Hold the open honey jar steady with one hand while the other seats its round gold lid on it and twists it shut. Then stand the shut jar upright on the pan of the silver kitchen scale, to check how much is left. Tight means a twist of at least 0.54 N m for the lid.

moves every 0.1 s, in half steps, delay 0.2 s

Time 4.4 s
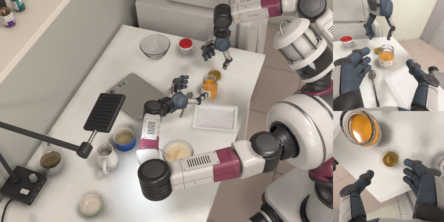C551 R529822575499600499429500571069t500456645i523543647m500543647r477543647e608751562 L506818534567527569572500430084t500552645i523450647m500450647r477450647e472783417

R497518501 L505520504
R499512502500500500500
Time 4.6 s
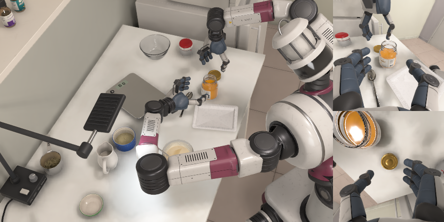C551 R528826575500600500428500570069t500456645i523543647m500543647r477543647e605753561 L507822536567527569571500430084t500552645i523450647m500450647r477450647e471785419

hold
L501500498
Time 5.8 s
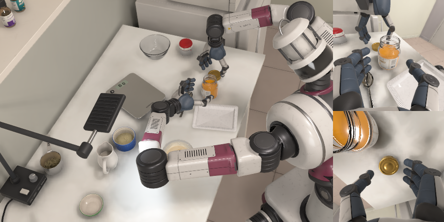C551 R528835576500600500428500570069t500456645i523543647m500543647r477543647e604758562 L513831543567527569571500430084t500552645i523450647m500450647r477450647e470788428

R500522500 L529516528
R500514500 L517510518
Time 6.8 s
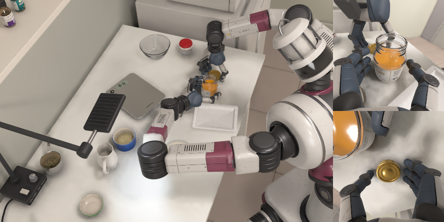C551 R528841576500600500428500570068t500456645i523542647m500542647r477542647e603761563 L520835550567528569572500430083t500551645i523451647m500451647r477451647e470791436

Rt500505500i500495500m500495500r500495500 Li500504500m500504500r500504500
Rt500505500i500495500m500495500r500495500 Li500504500m500504500r500504500
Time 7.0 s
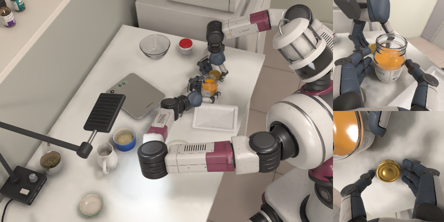C551 R528841576500600500428500570061t500460645i523539647m500539647r477539647e603761563 L520835550567528569572500430076t500547645i523454647m500454647r477454647e470791436

Rt500505500i500495500m500495500r500495500 Lt500503500i500504500m500504500r500504500
Rt500500499i500495500m500499500r500495500 Li500505500m500505500r500505500
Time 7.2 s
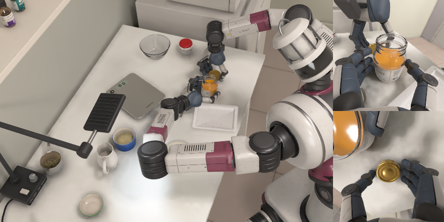C551 R528841576500600500428500570057t500462645i523536647m500536647r477536647e603761563 L520835550567528569572500430073t500547645i523456647m500456647r477456647e470791436

Ri500495500r500495500 Li500505500m500505500r500505500
Rt500499500i500495500r500495500 Li500505500m500505500r500505500
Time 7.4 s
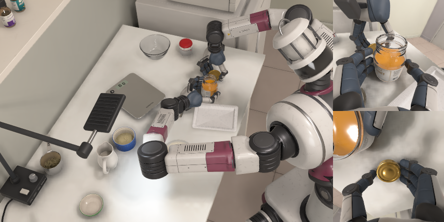C551 R528841576500600500428500570056t500462645i523533647m500536647r477533647e603761563 L520835550567528569572500430073t500548645i523458647m500458647r477458647e470791436

Ri500495500r500495500 Li500505500m500505500r500505500
Ri500495500r500495500 Li500505500m500505500r500505500
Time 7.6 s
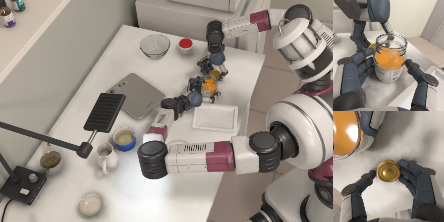C551 R528841576500600500428500570057t500461645i523531647m500536647r477531647e603761563 L520835550567528569572500430071t500549645i523461647m500461647r477461647e470791436

Ri500495500r500495500 Li500505500m500505500r500505500
Ri500495500r500498500 Li500505500m500505500r500505500
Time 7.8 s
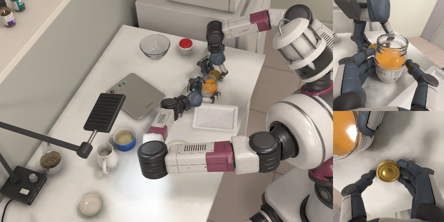C551 R528841576500600500428500570057t500461645i523528647m500536647r477528647e603761563 L520835550567528569572500430068t500549645i523464647m500463647r477463647e470791436

Ri500499500 Li500505500m500505500r500505500
Rt500515497i500494498m500493499r500493498 Li500506500m500506500r500506500
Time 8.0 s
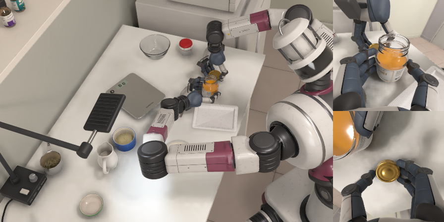C551 R528841576500600500428500570058t500460645i523526647m500536647r477527647e603761563 L520835550567528569572500430066t500550645i523466647m500466647r477466647e470791436

Rt500528492i500488496m500486497r500487496 Lt500497500i500501500m500501500r500501500
Rt500537487i500482494m500481496r500481494 Lt500482499i500506499m500506499r500506499
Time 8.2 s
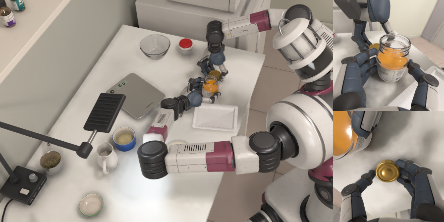C551 R528841576500600500428500570056t500461645i523526647m500535647r477526647e603761563 L520835550567528569572500430065t500551645i523468647m500468647r477468647e470791436

Rt500535488 Lt500468495i500512497m500512497r500512497
Rt500535488i500481494m500480496r500479494 Lt500459491i500518495m500518495r500518495
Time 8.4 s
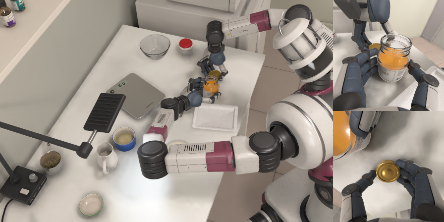C551 R528841576500600500428500570052t500464644i523525646m500534646r477526646e603761563 L520835549567528569572500430064t500550645i523469647m500468647r477468647e470791436

Lt500461491r500519494
R500496500 Lt500461490i500521494m500521494r500521494
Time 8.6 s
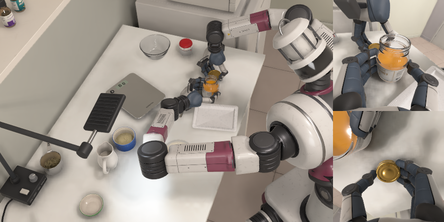C551 R528841576500600500428500570052t500464644i523525646m500534646r477526646e603761563 L520835550567528569572500430061t500547645i523468647m500468647r477468647e470791436

R500486500e499486496
R501470498 Lt500461491
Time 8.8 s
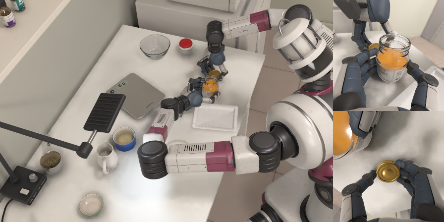C551 R528840576500600500428500570052t500464644i523525646m500534646r477526647e603761563 L520835549567528569572500430061t500547645i523469647m500468647r477468647e470791436

R499450496
R496434492
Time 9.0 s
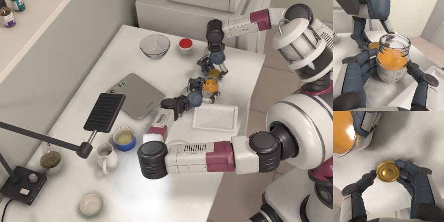C551 R528838576500600500428500570052t500464644i523525646m500534646r477526647e604759562 L520835549567528569572500430061t500547645i523469647m500469647r477468647e470791436

R496424486500502500500
R494420477500504500500
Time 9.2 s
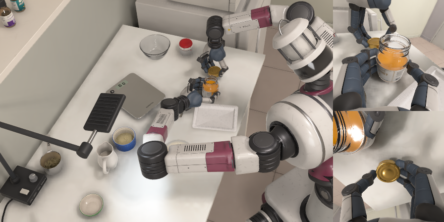C551 R528830575500600500428500570052t500464644i523525646m500534646r477526647e604755561 L520835550567528569572500430061t500547645i523469647m500469647r477468647e470791436

R493420469500506500500
R490426457500506500500
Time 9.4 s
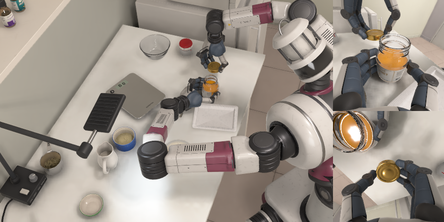C551 R527822573500600500429500571052t500464644i523525646m500534646r477526647e605751560 L520835549567528569572500430061t500547645i523469647m500469647r477468647e470791436

R486436445498508499500e491462468
R482452436498508499500e487464462
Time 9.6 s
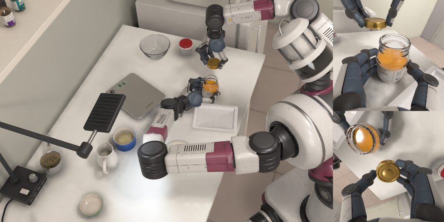C551 R526813568500600500431500572052t500464644i523525646m500534646r477526647e605747557 L520835550567527569572500430061t500547645i523469647m500469647r477468647e470791436

R481472427500510500500e483476467
R483496432500510500500e486490479
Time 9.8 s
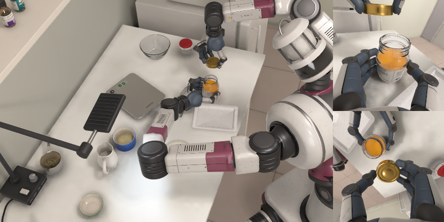C551 R524808562500600500433500575052t500464644i523525646m500534646r477526647e603743553 L520835549567527569572500430061t500547645i523469647m500469647r477468647e470791436

R489514455500510500500e489510496
R494522477
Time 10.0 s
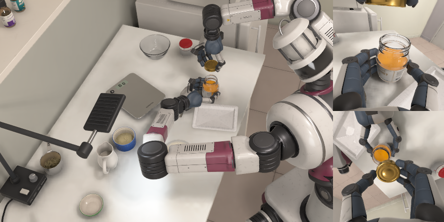C551 R522807554500600500436500577052t500464644i523525646m500534646r477526647e602741550 L520835549567527569572500430061t500547645i523469647m500469647r477468647e470791436

R499514491 L499500502
R499508496498500499500
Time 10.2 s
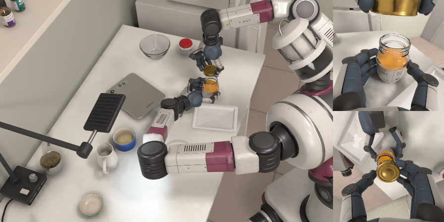C551 R522809551500600500438500579052t500464644i523525646m500534646r477526647e601743551 L520835550567528569572500430061t500547645i523469647m500469647r477468647e470791436

R500504500
L500500500
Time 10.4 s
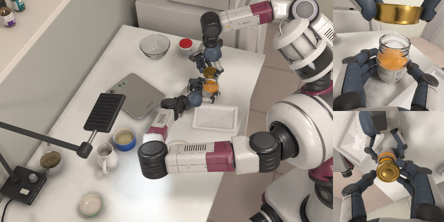C551 R522810550500600500438500579052t500464644i523525646m500534646r477526647e601743551 L520835550567528569572500430061t500547645i523469647m500469647r477468647e470791436

hold
hold
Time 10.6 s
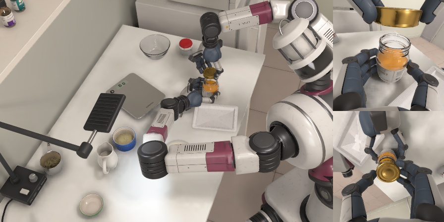C551 R522810551500600499439501579052t500464644i523525646m500534646r477526647e601744551 L520835550567528569572500430061t500547645i523469647m500469647r477468647e470791436

R501506498
R503512497
R503516497
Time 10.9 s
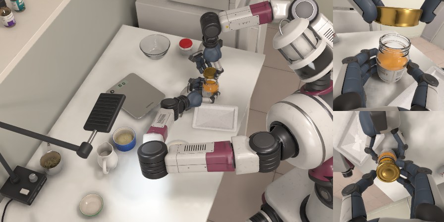C551 R522810550500600499438501579052t500464644i523525646m500534646r477526647e601744551 L520835550567528569572500430061t500547645i523469647m500469647r477468647e470791436

R501518498
R501520498
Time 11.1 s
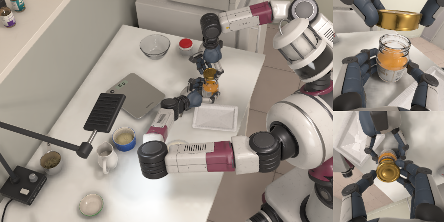C551 R522812550500600499438501579052t500464644i523525646m500534646r477526647e601744552 L520835550567528569572500430061t500547645i523469647m500469647r477468647e470791436

R501520498
R500514500500498500500
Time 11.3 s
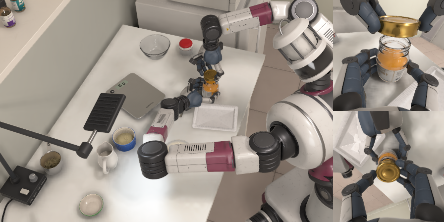C551 R522814550500600499439501579052t500464644i523525646m500534646r477526647e601745552 L520835550567528569572500430061t500547645i523469647m500469647r477468647e470791436

R500510500500492500500
R500508500500482500500
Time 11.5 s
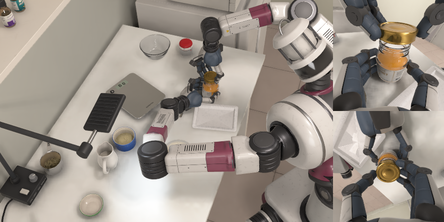C551 R522816550500600499438501579052t500464644i523525646m500534646r477526647e600746552 L520835550567528569572500430061t500547645i523469647m500469647r477468647e470791436

R500506500500476500500
R500504500500472500500
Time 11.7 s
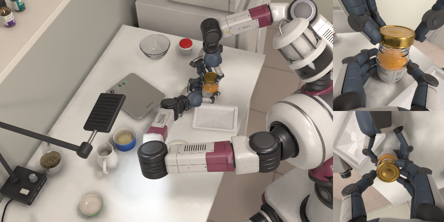C551 R522817550501600500435501576052t500464644i523525646m500534646r477526647e600746553 L520835550567528569572500430061t500547645i523469647m500469647r477468647e470791436

R500502500500468500500
R500502500500468500500
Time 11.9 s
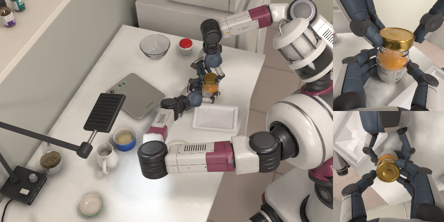C551 R522818550501600500428501569052t500464644i523525646m500534646r477526647e600747553 L520835550567528569572500430061t500547645i523469647m500469647r477468647e470791436

R500504500500470500500
R500504500500470500500
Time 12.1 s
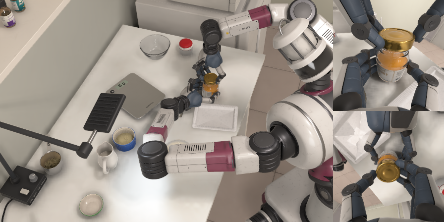C551 R522818550501600500420501560052t500464644i523525646m500534646r477526647e601748554 L520835550567528569572500430061t500547645i523469647m500469647r477468647e470791436

R500502500500468500500
R500504500500470500500
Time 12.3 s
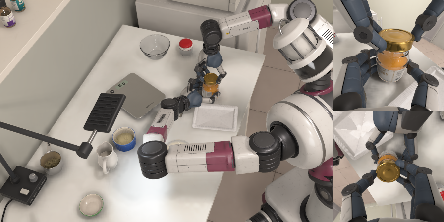C551 R522818550501600500414501550052t500464644i523525646m500534646r477526647e601749555 L520835550567528569572500430061t500547645i523469647m500469647r477468647e470791436

R500506500500472500500
R500506500500476500500
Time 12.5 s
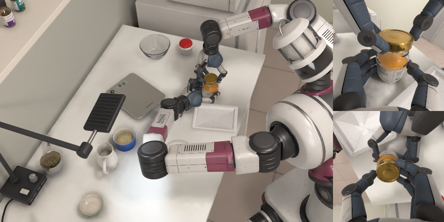C551 R522818550501600500408501540052t500464644i523525646m500534646r477526647e601750555 L520835550567528569572500430061t500547645i523469647m500469647r477468647e470791436

R500506500500484500500e500500500
R500506500500492500500
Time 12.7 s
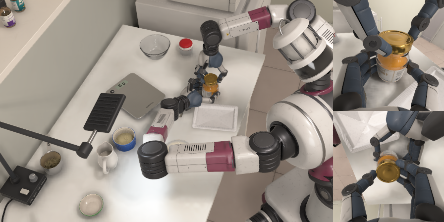C551 R522819550500600500405500530052t500464644i523525646m500533646r477526647e601750556 L520835550567528569572500430061t500547645i523469647m500469647r477468647e470791436

hold
hold
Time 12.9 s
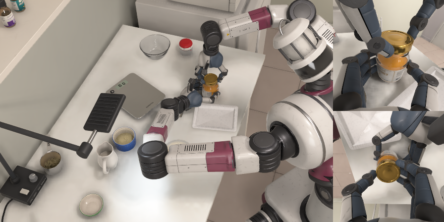C551 R522819550500600500403500526052t500464644i523525646m500533646r477525646e601750555 L520835550567528569572500431061t500547645i523469647m500469647r477468647e470791436

R500504500498516499500
R500504500498540499500
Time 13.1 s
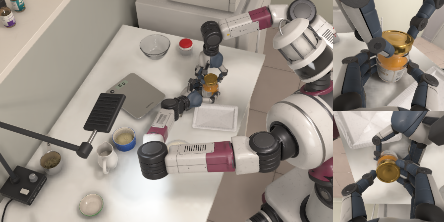C551 R522819550500600500403500526052t500464644i523525646m500533646r477525646e601750555 L520835550566528570572500431061t500547645i523469647m500469647r477468647e470791435

R499504502500568500500
R499504502500592500500e496482486
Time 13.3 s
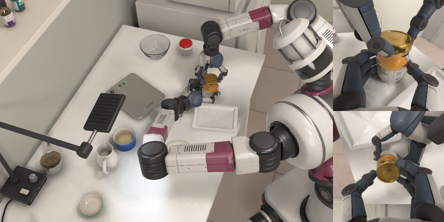C551 R522819550500600500406500534052t500464644i523524646m500533646r477526647e601749555 L520835549567528569572500431061t500547645i523469647m500469647r477468647e470791435

R500504500500604500500
R502504501498606499500
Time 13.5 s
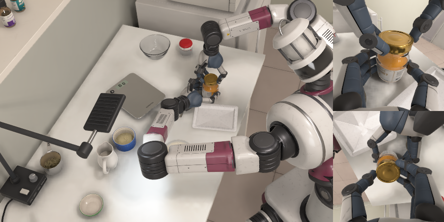C551 R522819550500600500419500559052t500464644i523524646m500533646r477526647e601747554 L520835550567528569572500430061t500547645i523469647m500469647r477468647e470791436

R501504503498606499500
R501504503500606500500
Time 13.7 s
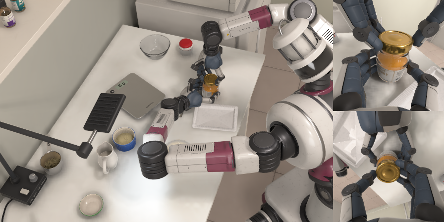C551 R522819550500600500448500585052t500464644i523524646m500533646r477526647e600746552 L520835549567528569572500430061t500547645i523469647m500469647r477468647e470791436

R500504500500606500500e499490491
R500504500500606500500e499504502
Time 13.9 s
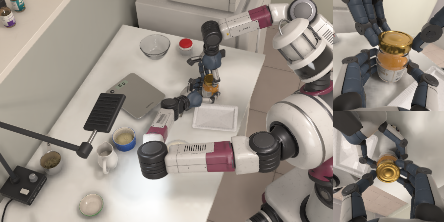C551 R522819550500600500484500599052t500464644i523524646m500533646r477526647e600744551 L520835550567528569572500430061t500547645i523469647m500469647r477468647e470791436

R502502501500608500500
R503502499500608500500e503504505
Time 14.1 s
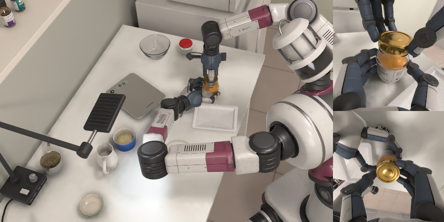C551 R522819550500600500522500597052t500464644i523524646m500533646r477526647e600744551 L520835549567528569572500430061t500547645i523469647m500469647r477468647e470791436

R501502498500606500500
R500502500500604500500e503502503
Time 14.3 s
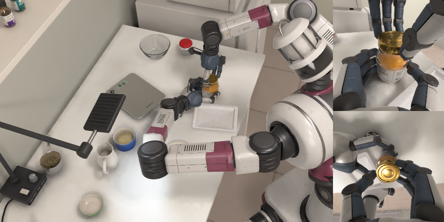C551 R523819550500600500559500581052t500464644i523524646m500533646r477526647e600744551 L520835550567528569572500430061t500547645i523469647m500469647r477468647e471791436

R501502498500604500500
R501502498500604500500e498500499
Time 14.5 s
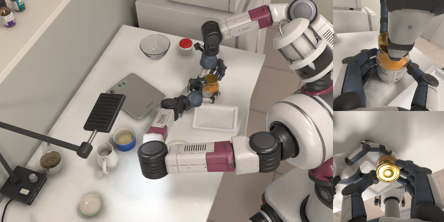C551 R523819550501600500585500552052t500464644i523524646m500533646r477526647e600744551 L520835550567528569572500430061t500547645i523469647m500469647r477468647e470791436

R499502497502604501500
R499502497502604501500e500500500
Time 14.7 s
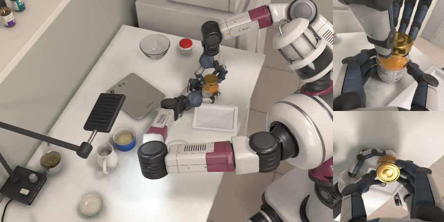C551 R523819550501600500599500516052t500464644i523524646m500533646r477526647e600744551 L520835550567528569572500430061t500547645i523469647m500469647r477468647e470791436

R499502497500604500500e500508506
R500502500500604500500
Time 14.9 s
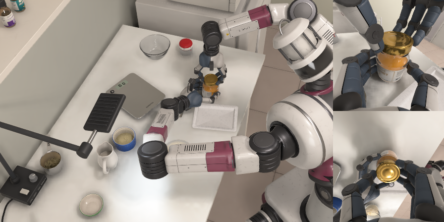C551 R523819549500600500597500477052t500464644i523524646m500533646r477526647e600744551 L520835550567528569572500430061t500547645i523469647m500469647r477468647e470791436

R498500499500604500500e499496496
R499500497500604500500e498500499
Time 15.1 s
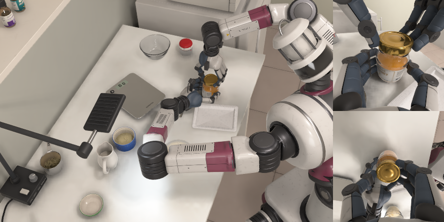C551 R523820549500600499581499442052t500464644i523524646m500533646r477526647e600744551 L520835550567527569572500430061t500547645i523469647m500469647r477468647e470791436

R498502499500604500500t500534489m500480495r500479493e499504502
R498500499500602500500e498502499
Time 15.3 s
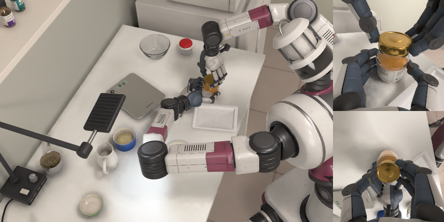C551 R522820549500600500553500415052t500464644i523524646m500533646r477526647e600744551 L520835549567527569572500430061t500547645i523469647m500469647r477468647e470791436

R498500499501592498500e498504499
R500500500501580498500e498502499
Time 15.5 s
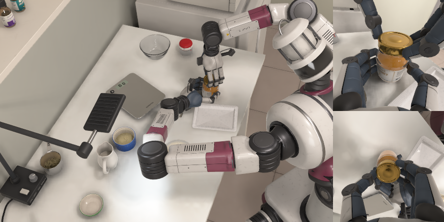C551 R522820549500600500517500402052t500464644i523524646m500533646r477526647e600744551 L520835550567527569572500430061t500547645i523469647m500469647r477468647e470791436

R500500500500566500500
R498500499500556500500
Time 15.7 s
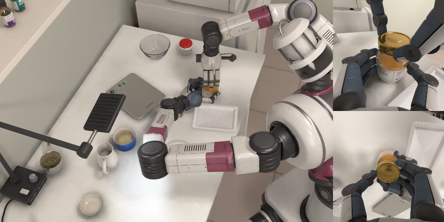C551 R522820549500600500485500401052t500464644i523524646m500533646r477525646e600744551 L520835549567527569572500430061t500547645i523469647m500469647r477468647e470791436

R498500499500544500500e500502500
R499500502500534500500e501510509
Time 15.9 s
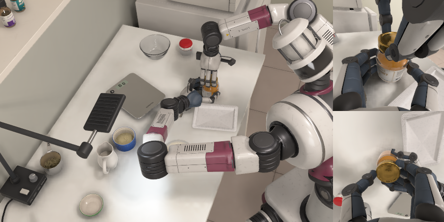C551 R522820549500600500462500407052t500464644i523524646m500533646r477525646e600743550 L520835550567527569571500430061t500547645i523469647m500469647r477468647e470791436

R501500503500522500500
Ri500484495
